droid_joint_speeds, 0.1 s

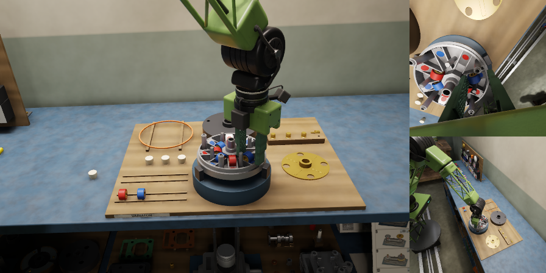R joints 13 33 105 0 41 0, 798 -169 100, 0 0 -100, -22 -98 0, 40. Torso joints 577. Base. Camera 218 -441 538, 71 48 -51, 54 -84 -4

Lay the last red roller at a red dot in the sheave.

[0.00, -0.06, -0.04, 0.00, 0.10, 0.00, 0.62, 0.000, 0.000, 0.000, 0.00]
